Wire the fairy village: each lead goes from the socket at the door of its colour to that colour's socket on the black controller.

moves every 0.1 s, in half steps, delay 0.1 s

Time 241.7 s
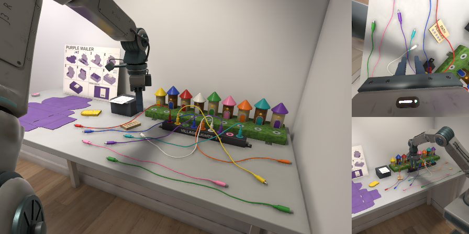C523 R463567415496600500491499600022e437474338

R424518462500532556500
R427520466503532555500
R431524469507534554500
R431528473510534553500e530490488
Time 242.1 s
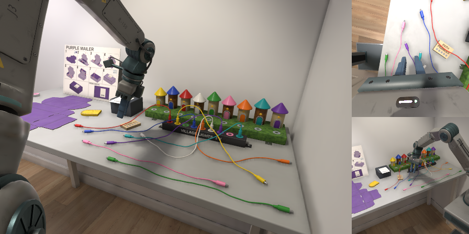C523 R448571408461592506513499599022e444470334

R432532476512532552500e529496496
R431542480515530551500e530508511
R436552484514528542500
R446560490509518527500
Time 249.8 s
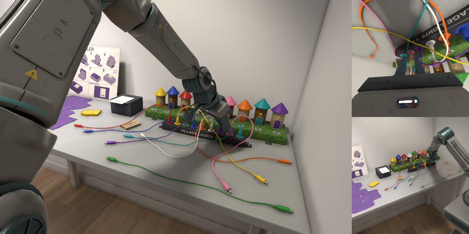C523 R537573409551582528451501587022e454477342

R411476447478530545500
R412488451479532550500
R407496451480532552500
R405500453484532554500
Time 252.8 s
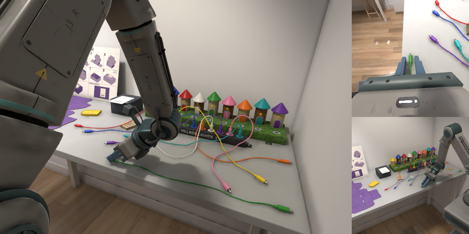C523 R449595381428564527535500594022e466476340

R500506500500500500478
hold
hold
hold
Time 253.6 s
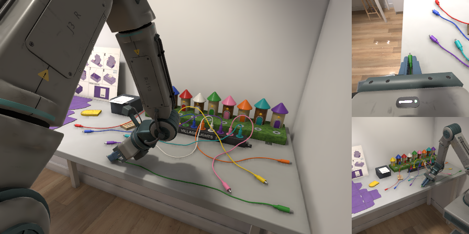C523 R449590382429565527535500594010e465473337

R533406521492482471500
R547416533490474460500
R556434539488472453500e452478473
R566452545490470447500e455494495
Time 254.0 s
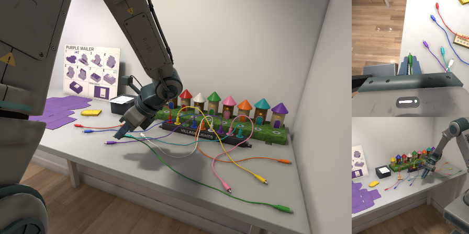C523 R458574387444582512520499598010e457464326

R569462550493468446500
R575470555496468445500
R578476558498468444500
R579482562502468445500
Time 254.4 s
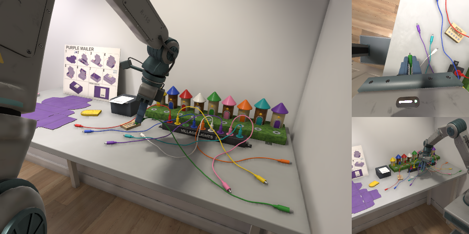C523 R473567398478597500498500600010e450466330

R578486564506468445500
R581488568508468445500
R579488569510468446500
R577492573515468446500
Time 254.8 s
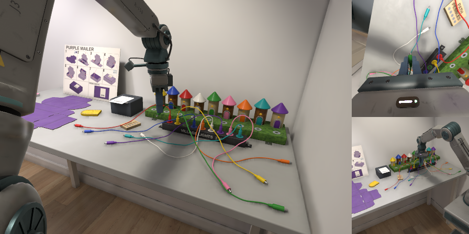C523 R489563411515599503476500597010e444471336

R576494576518468447500
R572500579520468448500
R568512580521468450500
R554548572521472457500
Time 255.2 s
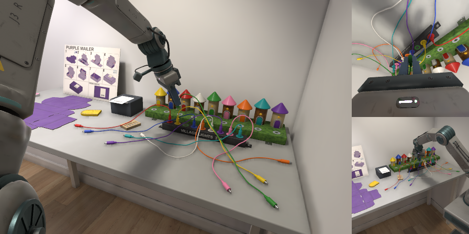C523 R503562427546586522456501590010e439478342

R542578559519478467500
R525590535512488481500
R512580513
R504550501
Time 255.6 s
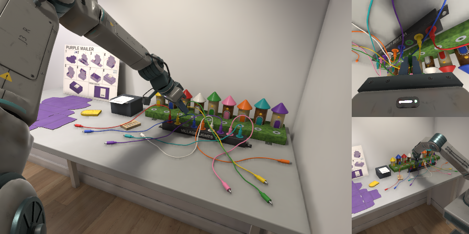C523 R508577436556576534447501585010e434489351

R501524498
hold
hold
hold
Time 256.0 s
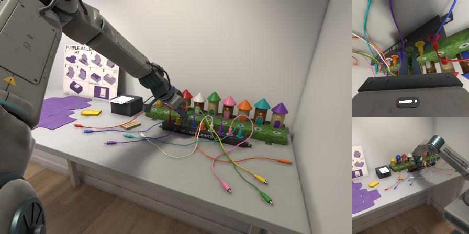C523 R508580436555576534447501585010e434491352

hold
R503508499
R503514499498498499500
R501520498
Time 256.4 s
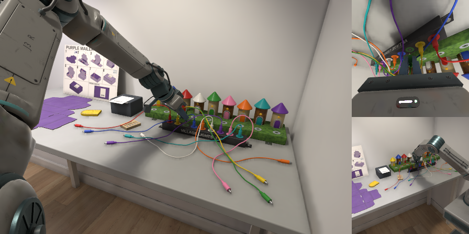C523 R509581435555576534447501585010e435492352

R500518500
R498522499
R500524500
R499532497
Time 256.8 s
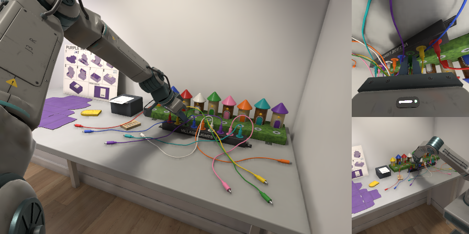C523 R509584436556575535446501584010e434493353

R500536496
hold
R500526496
R501510498
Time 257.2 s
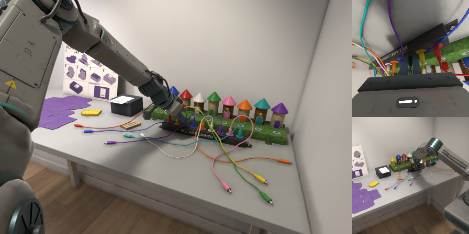C523 R509586436556575536446501584010e433495354

R501498498
R501494498
hold
hold
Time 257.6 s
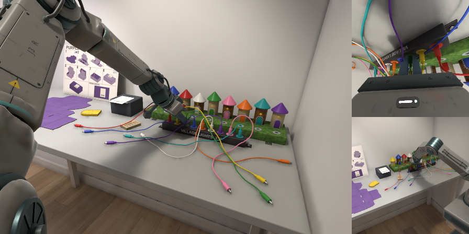C523 R509586436555576534446502584010e435494354

R500498500
hold
hold
hold
R500500500500500500500
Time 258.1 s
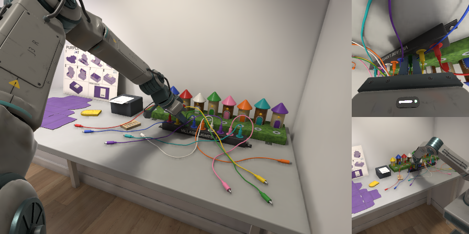C523 R509586436555577534446502584010e435494354

hold
hold
hold
R500500500500500500512
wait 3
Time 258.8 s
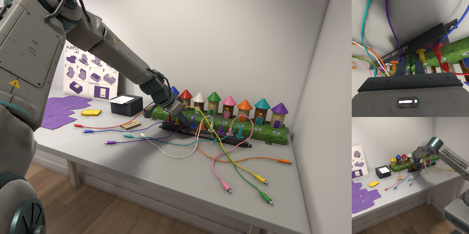C523 R509586436555577534446502584022e435494354

R497496497
R483476487
R475454471500496500500
R477440442495490507500
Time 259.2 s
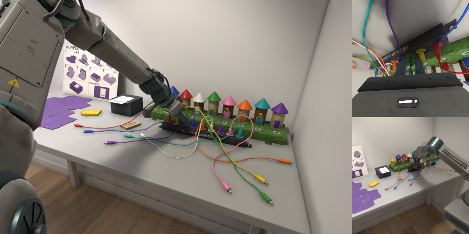C523 R506581433555576534445502584022e432490350

R494442421487482517500
R515462418479474526500
R529484425473466532500
R537498433468460533500
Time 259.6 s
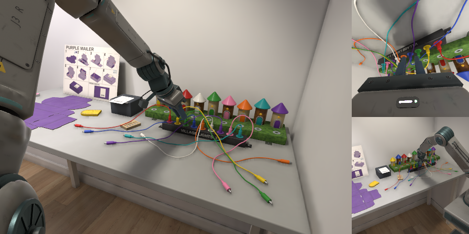C523 R506574419540586532435502576022e450472336

R538500433466458532500
R539502432463458531500
R541504432461458530500
R546506432458460527500
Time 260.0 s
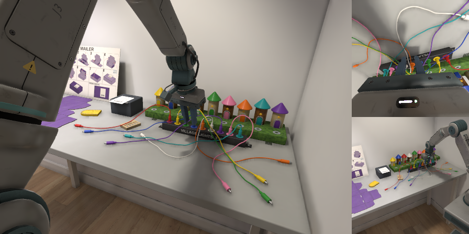C523 R514574406514598517416502554022e472470330

R549506429457460522500
R549506429457460518500
R549506429456458515500
R551508428453458512500
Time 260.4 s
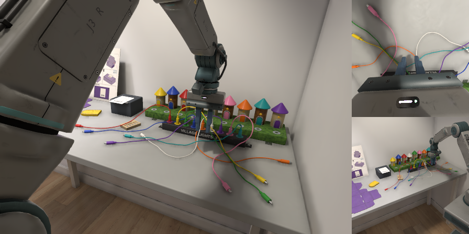C523 R524575391498599489404501529022e483476333

R553508428452460507500
R555508429452460503500
R554508431452460501500
R556510432452460497500
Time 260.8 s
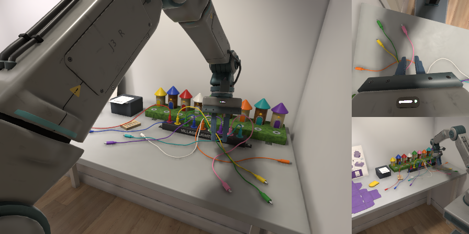C523 R534577377501590456400501500022e488485339

R558512432453460495500
R562520427454460491500
R564528424457464488500
R554540433471474491500
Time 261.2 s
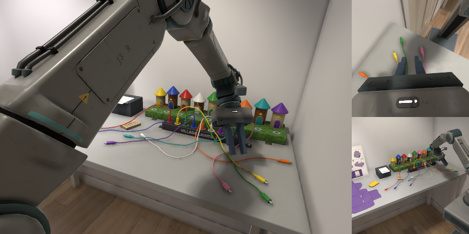C523 R546580363519571432404500473022e489491344

R539544449487486495500
R523532468
R509514487
hold
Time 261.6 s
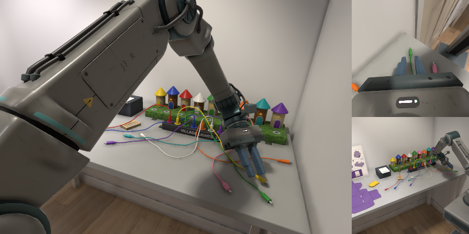C523 R553587354527564428407500464022e490494345

hold
hold
R504510484498502499500
R510518469
R514528458
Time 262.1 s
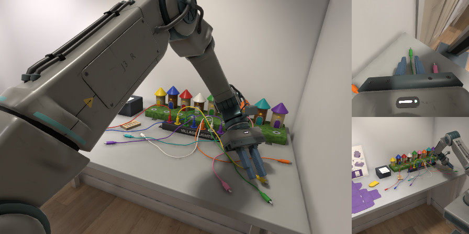C523 R554588352527563427406500465022e491494345

R514532458500502500500
R510532469
R506524485
R501512496
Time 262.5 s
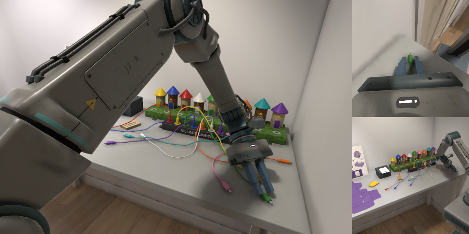C523 R556594345526563427406500466022e493496345

R500504500500500500478
hold
hold
hold
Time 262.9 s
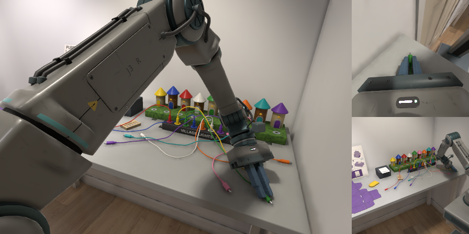C523 R556595345527563427406500466011e493496345

R498498499
R497472503
R496440511504500501500
R487408529518504505500
R478398552531508510500
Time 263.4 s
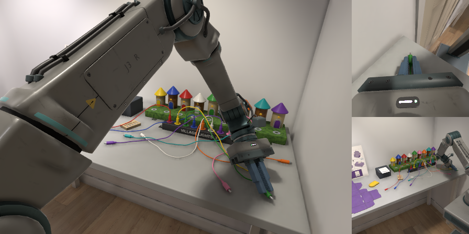C523 R556587346526565428406500466010e491489341

R469406576546510515500
R464426593555510519500
R461444607561512519500
R460454615564514518500
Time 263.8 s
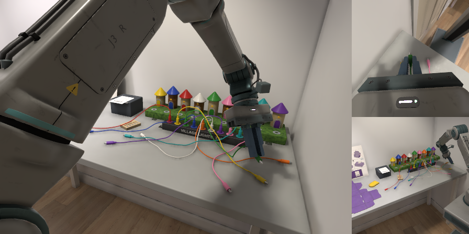C523 R548569364512589456404500474010e490477330

R456466625564514516500
R457472627565512514500
R460478631566512512500
R462482631567514511500
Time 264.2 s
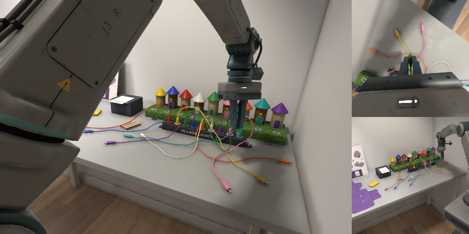C523 R541563386502600492402500481010e490473324

R465484635565514510500
R470486634565512508500
R475488636565512508500
R482490637564514505500
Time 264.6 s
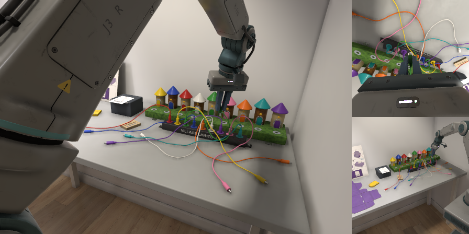C523 R535560413497593536401501490010e493473322

R490502642550510504500
R499522641533508502500
R507562621517504500500
R511594588
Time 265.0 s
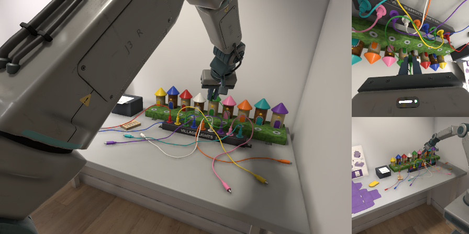C523 R533563443498578563400501496010e499484332

R510600547
R507586520
R502554505
R500526500
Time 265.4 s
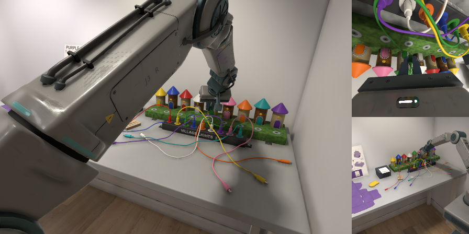C523 R535580449499577564400501496010e503496339

hold
hold
R500500500
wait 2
R503508499
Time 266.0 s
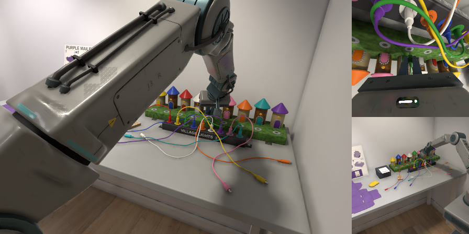C523 R535580449499577564400501496010e503497339

R504516500
R503520499501500503500
R501520498
R501520498
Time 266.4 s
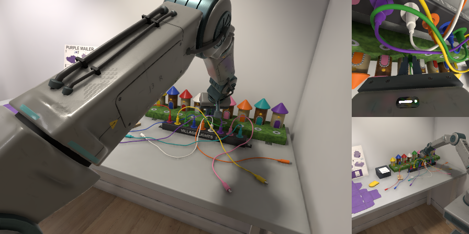C523 R535583449498577564400500496010e504499339

R501524498
R500530500498500499500
R501534498
R501530498
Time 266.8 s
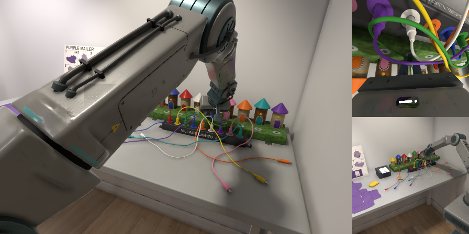C523 R535586449498576565400501496011e506500339

R501524498
R500514500
R500502500
R502498501
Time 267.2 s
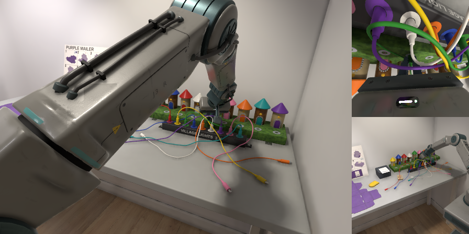C523 R535586449498576565400501496010e505500339

hold
hold
R500498500501500498511
hold
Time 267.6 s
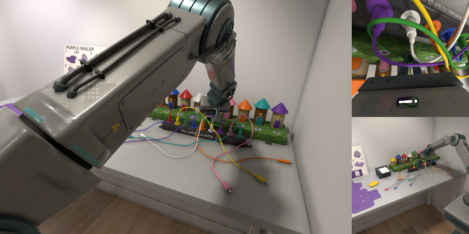C523 R535586449498577564400501496021e505500339

R500500500
hold
R501496498
R501478481499500502500
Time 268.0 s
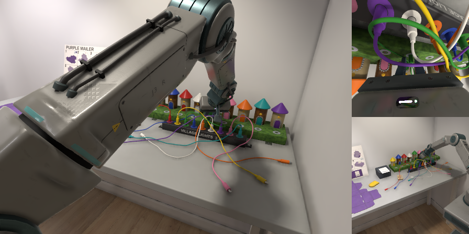C523 R535586449498577564400501496021e505499339

R501454458
R501428430493498502500
R500414412483496500500
R496414400464492499500
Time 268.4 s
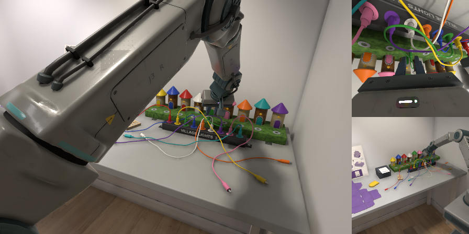C523 R536571434497581558400500495021e503486330

R491420389448490497500
R489426384438488495500
R488430382435488492500
R487436377435488492500
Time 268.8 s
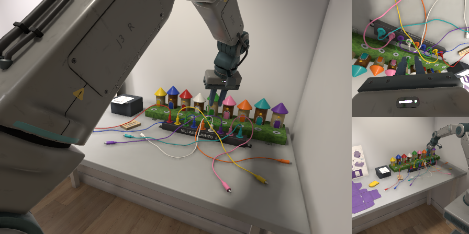C523 R534558414497596526401500488021e491475327

R487442373433488489500
R485458366433488489500
R486480364434488488500
R490520370434488488500
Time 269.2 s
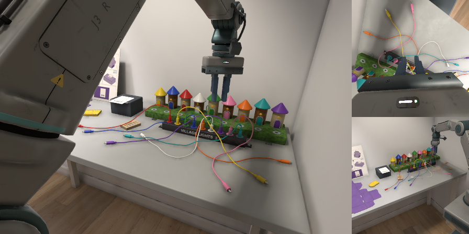C523 R531549389504598483402500480021e483470326

R493554384435488486500
R498586405436488484500
R501600425436488482500
R502612445441488481500
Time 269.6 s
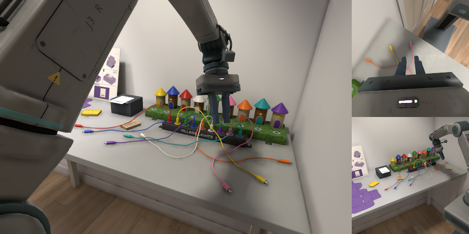C523 R530563369516581444404500473021e480475334

R505618459450490485500
R504608472468494490500
R505588482
R501550492
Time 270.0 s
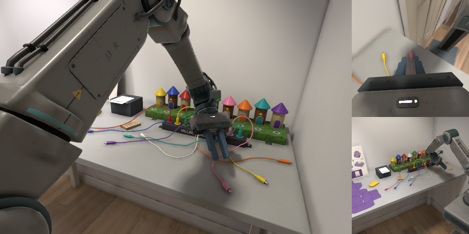C523 R530584363524564427405500468021e481490347

R501522498500500500500
hold
hold
hold
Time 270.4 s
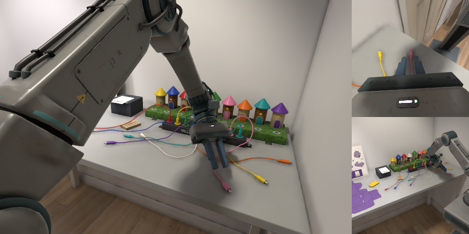C523 R531587363525564427405500468021e481492348

hold
R506508483
R510518468500502500500
R515528456
R513530460501502498500
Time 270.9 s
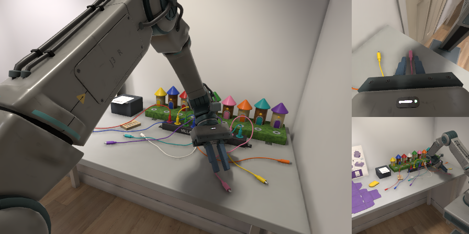C523 R532589358524564427405500469021e483491347

R508530473
R503524486
R501514496
R501504498500500500478
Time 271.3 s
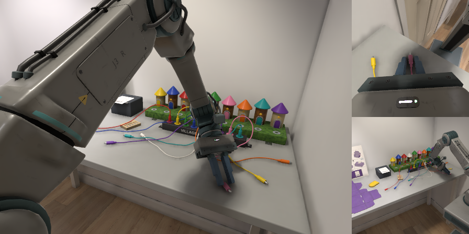C523 R533595354524564427405501469021e484493348

hold
hold
hold
R500496500
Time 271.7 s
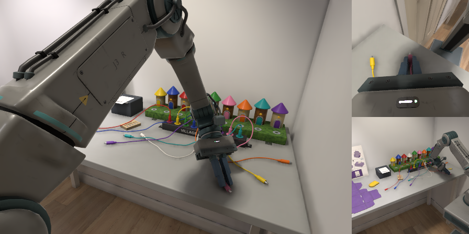C523 R534595354524564427405501469011e484493348

R501472503
R502440507502500501500
R503408525515502506500
R504394545529506509500
